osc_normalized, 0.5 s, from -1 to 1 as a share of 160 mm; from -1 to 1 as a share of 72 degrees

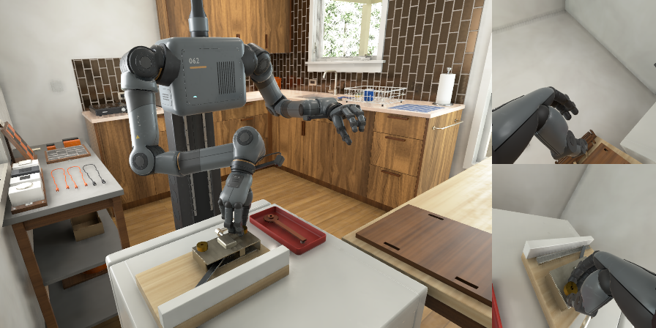R 487 -150 78, 2 1 -100, 48 -87 0, 13, tips 13 33 123, 25 66 124, 6 59 123, -13 42 57. L 508 250 255, 70 -30 -65, -60 26 -76, 48, tips 17 -15 124, 26 -79 125, 6 -79 125, -13 -40 66. Camera 1046 -506 482, -78 53 -33, 57 82 -4

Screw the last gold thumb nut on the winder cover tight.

[0.000, 0.001, -0.004, 0.000, -0.003, -0.065, 0.99, -0.012, -0.165, 0.089, 0.007, 0.093, 0.040, -0.003, 0.080, 0.040, 0.000, 0.000, 0.000, 0.000, -0.001, 0.000, 0.000, 0.000, 0.000, 0.00, 0.000, 0.000, 0.000, 0.000, 0.000, 0.000, 0.000, 0.000, 0.000, 0.000, 0.000, 0.000]
